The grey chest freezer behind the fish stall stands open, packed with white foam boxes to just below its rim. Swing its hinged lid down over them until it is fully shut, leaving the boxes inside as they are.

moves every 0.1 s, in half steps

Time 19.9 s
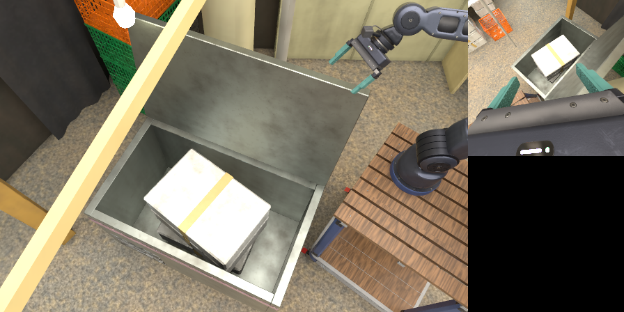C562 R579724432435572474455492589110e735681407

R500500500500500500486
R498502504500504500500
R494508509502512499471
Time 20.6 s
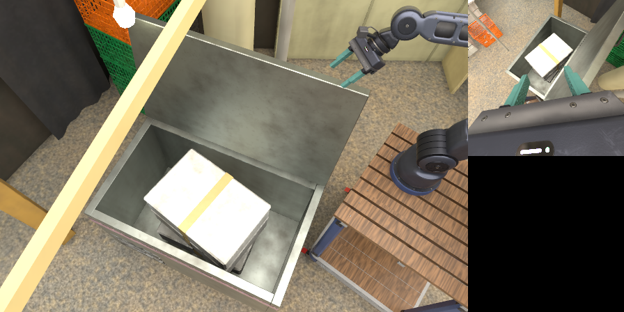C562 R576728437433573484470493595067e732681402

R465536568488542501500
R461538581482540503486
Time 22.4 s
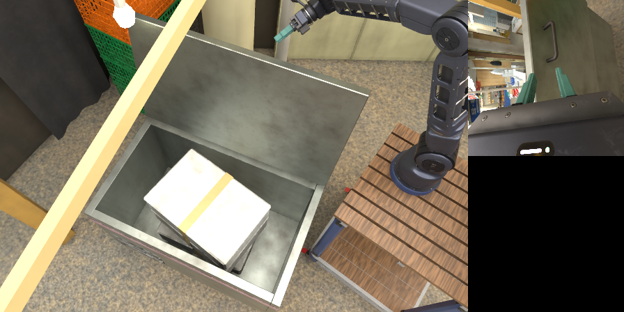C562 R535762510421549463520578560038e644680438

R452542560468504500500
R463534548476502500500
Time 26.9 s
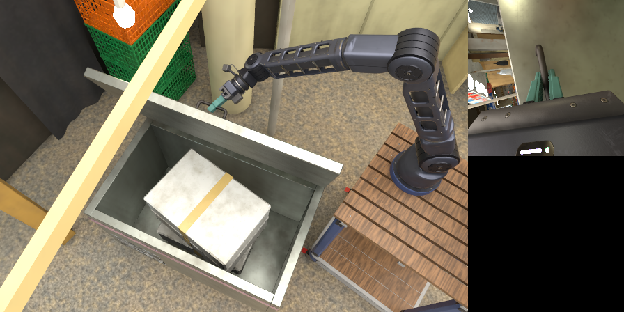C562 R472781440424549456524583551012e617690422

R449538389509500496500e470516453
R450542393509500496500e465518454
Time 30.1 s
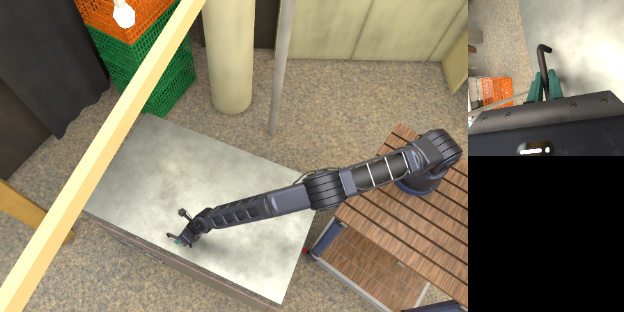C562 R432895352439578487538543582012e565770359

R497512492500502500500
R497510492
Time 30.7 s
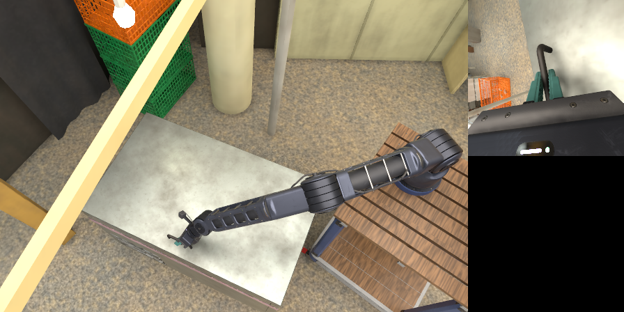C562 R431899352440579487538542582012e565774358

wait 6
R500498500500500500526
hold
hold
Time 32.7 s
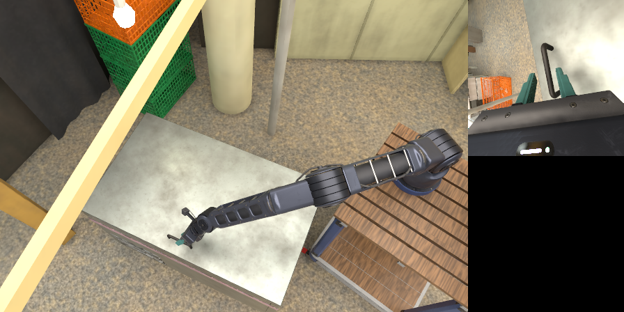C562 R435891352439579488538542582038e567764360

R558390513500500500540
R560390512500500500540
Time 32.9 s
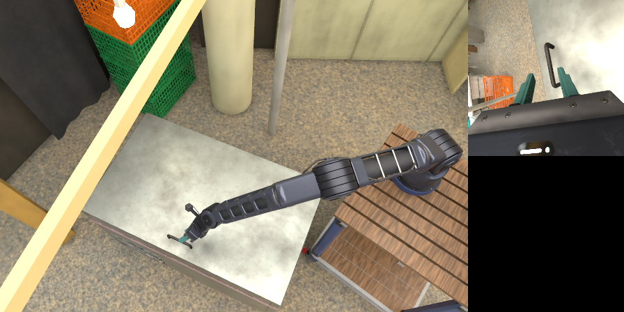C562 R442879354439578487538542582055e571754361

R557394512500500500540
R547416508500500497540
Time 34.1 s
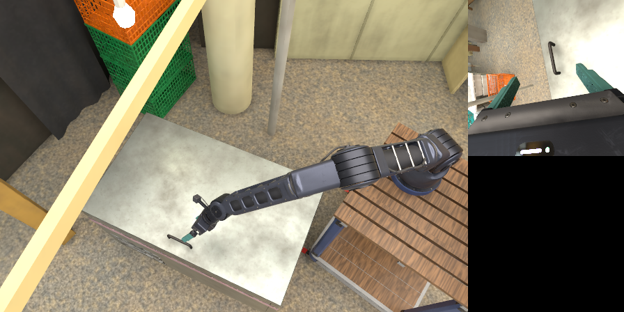C562 R450864356440579488538542583110e581736362

hold
hold
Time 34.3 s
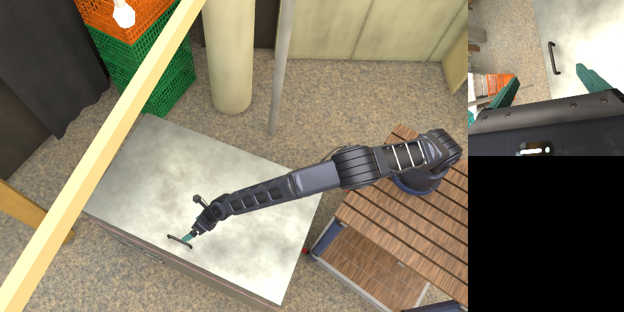C562 R450863356440579488538542583110e581736362

done
